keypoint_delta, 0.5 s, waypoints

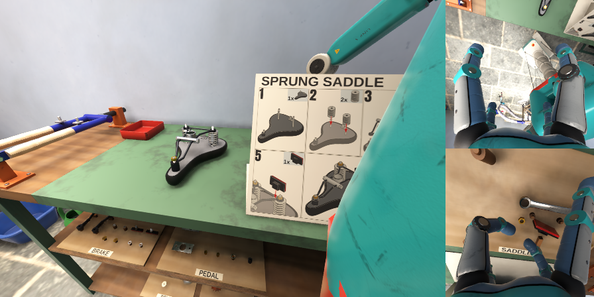R 307 211 520, 0 100 0, 73 0 -68, 22, tips 0 -17 111, 95 0 110, 0 18 111, -91 0 113. L -252 -248 142, 0 100 0, 66 0 75, 126, tips 0 73 123, 73 0 123, 0 -73 123, -73 0 123. Base. Head -49 29. Camera 277, 0 48 88, 100 0 0

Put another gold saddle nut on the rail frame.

R502520499504500500496500504i502500498m500500500r496500496 L501500500 B500500500
